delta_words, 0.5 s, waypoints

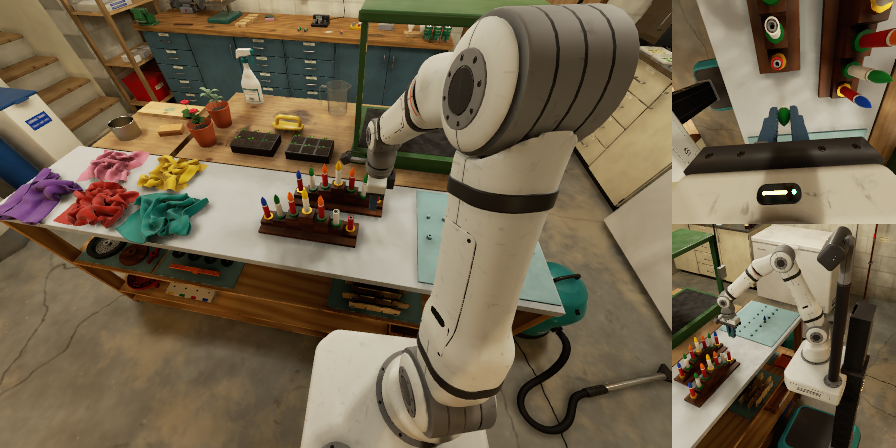R 109 537 500, 0 100 0, 19 0 98, 16. Base. Camera 707, 0 79 62, 100 0 0

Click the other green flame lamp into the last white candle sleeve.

R left 100 up 3 away 14 tipaway 0 close 16 B500500500
